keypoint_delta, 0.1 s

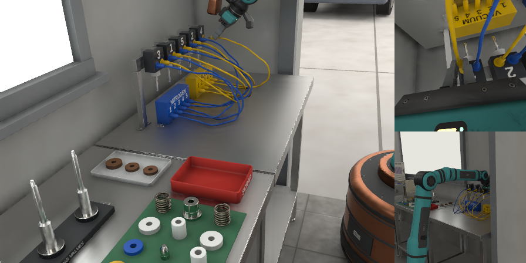R 60 334 1580, -59 77 24, -38 0 -93, 13. Camera 1349, -2 44 90, 100 6 0

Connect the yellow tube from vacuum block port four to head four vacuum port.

R492500503493499488503500512
